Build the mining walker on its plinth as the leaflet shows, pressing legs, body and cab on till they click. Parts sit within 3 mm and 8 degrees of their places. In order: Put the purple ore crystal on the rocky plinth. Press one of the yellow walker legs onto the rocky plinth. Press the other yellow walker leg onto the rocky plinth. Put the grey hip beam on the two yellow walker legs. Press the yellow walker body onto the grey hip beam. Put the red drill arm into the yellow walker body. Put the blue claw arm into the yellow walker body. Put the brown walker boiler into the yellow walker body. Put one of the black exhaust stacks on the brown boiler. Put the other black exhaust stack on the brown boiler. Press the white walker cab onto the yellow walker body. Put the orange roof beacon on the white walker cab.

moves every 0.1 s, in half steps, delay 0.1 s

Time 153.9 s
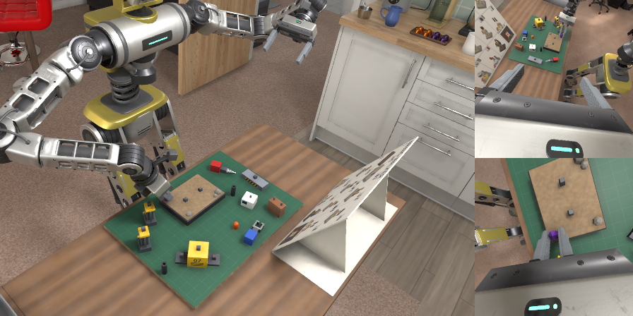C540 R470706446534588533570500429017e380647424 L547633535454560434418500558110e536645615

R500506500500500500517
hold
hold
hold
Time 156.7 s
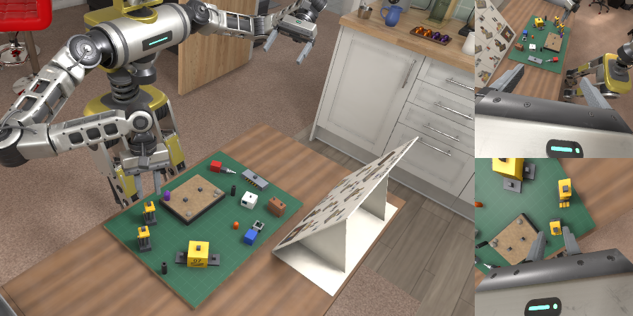C540 R460688428509598480409500459034e387647421 L547633535454560434418500558110e536645615

R498506500500504500500
hold
R500502500500500500500
hold
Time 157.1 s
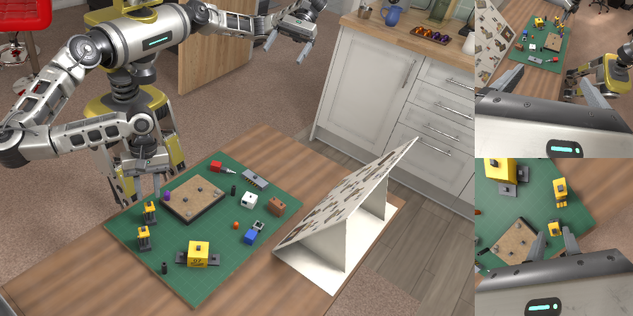C540 R460690428507598480406500465034e387648422 L547633535454560434418500558110e536645615

hold
R500514502500498500512
R502530502500496500500
R502544500
R500550500
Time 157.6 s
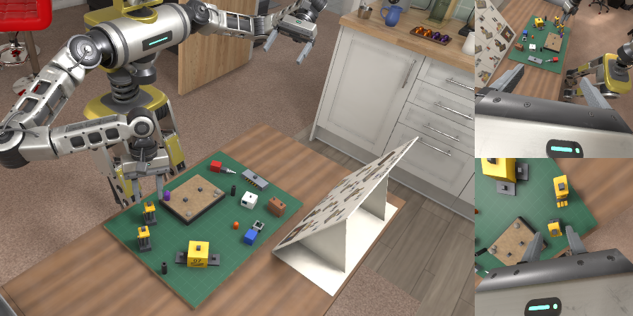C540 R460693428508598480407500464046e386649422 L547633535454560434418500558110e536645615

R500546500
R500536500
R500522500
R500510500
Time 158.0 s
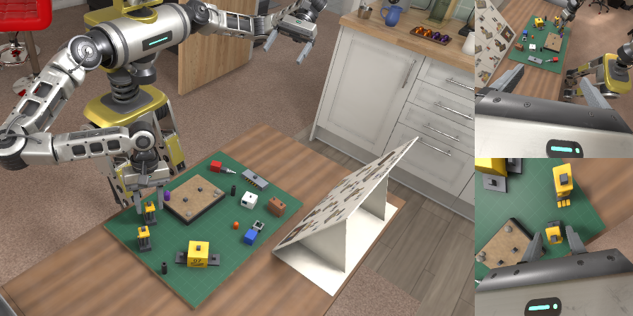C540 R460702428508598481407500463046e385651423 L547633535454560434418500558110e536645615

R500504500
hold
hold
R500500500500500500460
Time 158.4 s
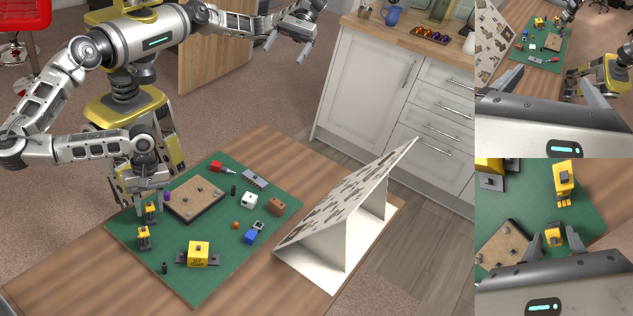C540 R460704428508598480407500463046e385652424 L547633535454560434418500558110e536645615

R500500500500500500460
R500500500500500500466
hold
R500496500
R500480500
